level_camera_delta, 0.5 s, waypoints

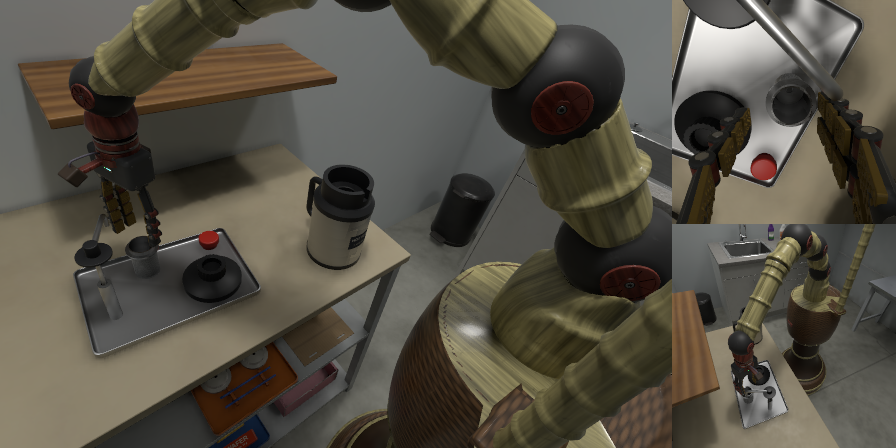R -299 536 537, -1 100 1, -89 -1 46, 66. Base. Camera 1454, 10 65 75, 99 -16 0

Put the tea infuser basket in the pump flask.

R494539508 B500500500
